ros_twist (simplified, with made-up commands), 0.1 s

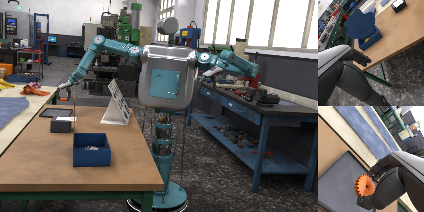R 179 -718 131, -15 -8 -99, 32 -95 3, 46, tips 13 13 124, 21 74 126, 4 74 125. L 383 299 344, 1 0 -100, -64 77 0, 96, tips 15 12 123, 21 -104 125, 4 -106 125. Base. Camera 2133 396 577, -96 -20 -20, -22 97 9

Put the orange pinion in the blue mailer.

right_twist: {linear: {x: 0.000, y: 0.000, z: 0.000}, angular: {x: 0.00, y: 0.00, z: 0.00}}
right_gripper: {position: 0.031}
right_thumb: {thumb_x: 0.000, thumb_y: 0.000, thumb_z: 0.000}
right_index: {index_x: 0.000, index_y: 0.000, index_z: 0.000}
right_middle: {middle_x: 0.000, middle_y: 0.000, middle_z: 0.000}
left_twist: {linear: {x: 0.000, y: 0.000, z: 0.000}, angular: {x: 0.00, y: 0.00, z: 0.00}}
left_gripper: {position: 0.096}
left_thumb: {thumb_x: 0.000, thumb_y: 0.000, thumb_z: 0.000}
left_index: {index_x: 0.000, index_y: 0.000, index_z: 0.000}
left_middle: {middle_x: 0.000, middle_y: 0.000, middle_z: 0.000}
cmd_vel: {linear: {x: 0.261, y: 0.117}, angular: {z: -0.01}}
